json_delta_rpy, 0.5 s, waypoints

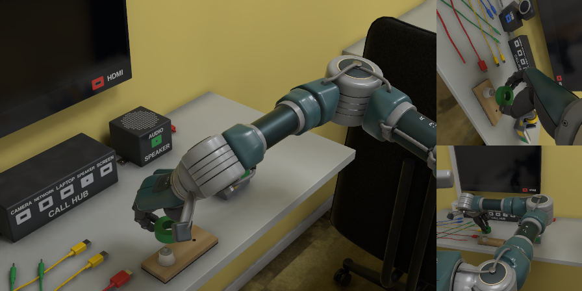R 589 -25 88, 7 -37 -93, 98 18 0, 44, tips 15 15 124, 24 74 126, 6 74 125, -10 43 55, -22 42 50. Base. Camera 123 648 773, 40 -74 -54, -88 -48 0

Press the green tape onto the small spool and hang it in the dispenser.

{"arm": {"position": {"x": 1.7, "y": 10.5, "z": -19.4}, "rotation": {"roll": -0.1, "pitch": -0.1, "yaw": 0.3}, "grip": 0.30, "thumb": {"thumb_x": 2.1, "thumb_y": 29.4, "thumb_z": -6.9}, "index": {"index_x": -1.6, "index_y": -15.9, "index_z": -3.9}, "middle": {"middle_x": -0.1, "middle_y": -13.1, "middle_z": -4.1}, "ring": {"ring_x": -0.1, "ring_y": 0.1, "ring_z": -0.1}, "little": {"little_x": 0.3, "little_y": 0.1, "little_z": -0.1}}, "base": {"forward": -0.4, "left": -0.6, "turn_left": 0.0}}
